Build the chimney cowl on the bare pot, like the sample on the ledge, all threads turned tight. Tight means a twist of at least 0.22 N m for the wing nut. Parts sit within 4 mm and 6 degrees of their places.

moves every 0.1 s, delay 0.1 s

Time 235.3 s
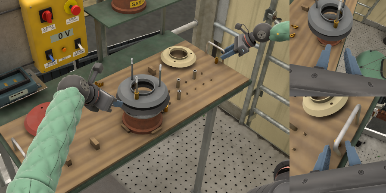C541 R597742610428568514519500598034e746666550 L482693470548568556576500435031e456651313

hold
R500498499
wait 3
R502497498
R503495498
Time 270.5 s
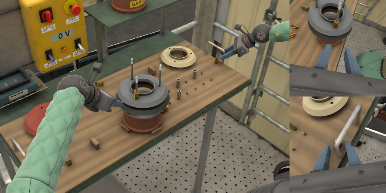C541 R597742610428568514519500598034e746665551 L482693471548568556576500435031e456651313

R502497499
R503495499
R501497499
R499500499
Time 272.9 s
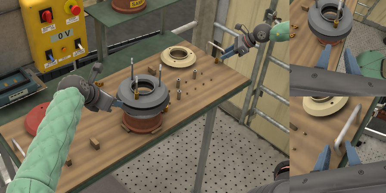C541 R597742610428568514519500598034e746665551 L482693470548568556576500435031e456651313

hold
hold
hold
R502497499
R503496500
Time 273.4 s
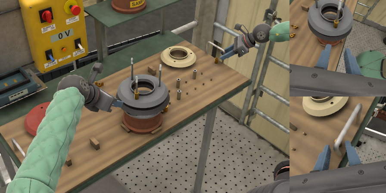C541 R597742610428568514519500598034e746665551 L482693470548568556576500435031e456651313

R501497500
R498500500
hold
hold
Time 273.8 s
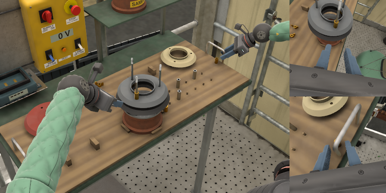C541 R597742610428568514519500598034e746665551 L482693470548568556576500435031e456651313

hold
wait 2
R502497498
R503496497
R501497498
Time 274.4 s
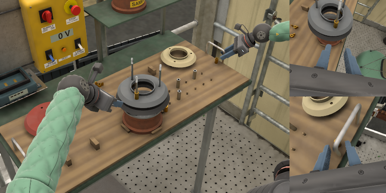C541 R597742610428568514519500598034e746665551 L482693471548568556576500435031e456651313

R498500499
hold
hold
R500498499
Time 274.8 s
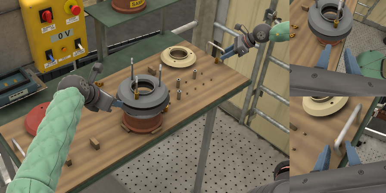C541 R597742610428568514519500598034e746666551 L482693470548568556576500435031e456651313

hold
hold
R502496499
R503495498
R501497498
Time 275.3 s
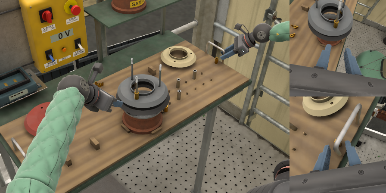C541 R597742610428568514519500598034e746666551 L482693471548568556576500435031e456651313

R498500499
R498501500
hold
hold
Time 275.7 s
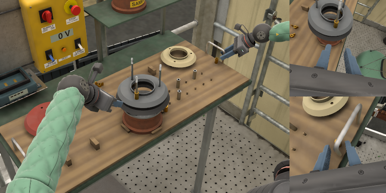C541 R597742610428568514519500598034e746666551 L482693471548568556576500435031e456651313

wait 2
R502497498
R503496498
R501497499
R498500499
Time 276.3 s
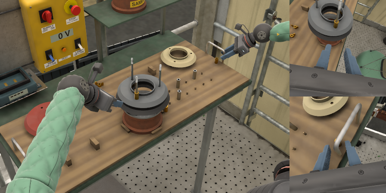C541 R598742610428568514519500598034e746666550 L482693471548568556576500435031e456651313

hold
R499499499
hold
R500498499
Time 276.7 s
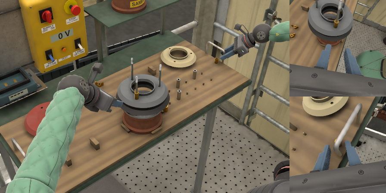C541 R597742610428568514519500598034e746666551 L482693471548568556576500435031e456651313

hold
R502497499
R503495498
R501497499
R498500499
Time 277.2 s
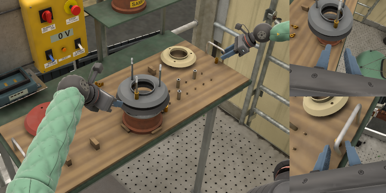C541 R597741610428568514519500598034e746666550 L482693471548568556576500435031e456651313

R498501499
hold
hold
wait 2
R502497499
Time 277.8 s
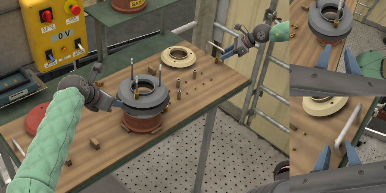C541 R597742610428568514519500598034e746666551 L482693471548568556576500435031e456651313

R503496500
R501497500
R498500500
hold
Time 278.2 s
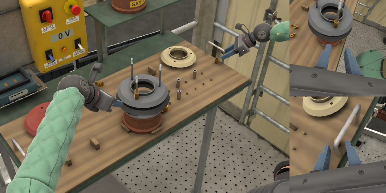C541 R597742610428568514519500598034e746666550 L482693470548568556576500435031e456651313

hold
hold
hold
hold
R502497499
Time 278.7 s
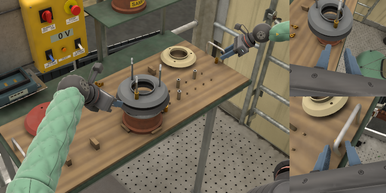C541 R597742610428568514519500598034e746666551 L482693470548568556576500435031e456651313

R503496498
R501498498
R498500499
hold
